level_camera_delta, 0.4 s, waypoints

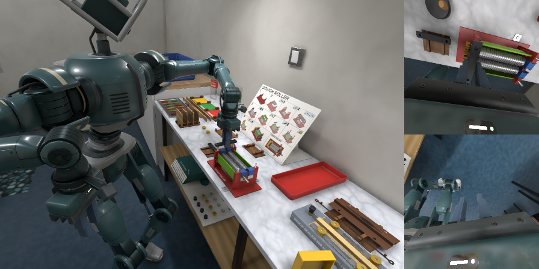R -237 423 332, 1 100 1, -16 1 -99, 25. L 125 469 809, 0 100 0, 42 0 -91, 17. Base. Camera 597, 2 48 88, 100 -4 0

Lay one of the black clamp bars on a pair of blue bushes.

R500500500 L501513499500500500483 B500500500
